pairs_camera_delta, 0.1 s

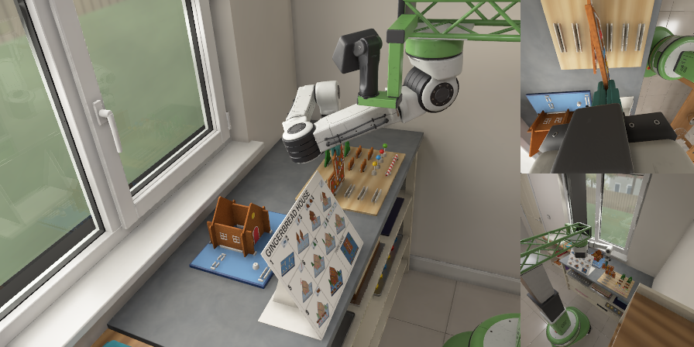R 269 -78 1680, 19 85 49, 94 -1 -34, 6. Base. Camera 1052, -11 -85 -52

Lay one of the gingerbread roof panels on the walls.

position x=-36 y=+9 z=-20 rotation rx=-2.0 ry=-5.1 rz=-8.2 grip=-6 | base forward=+0 left=+0 turn_left=+0.0
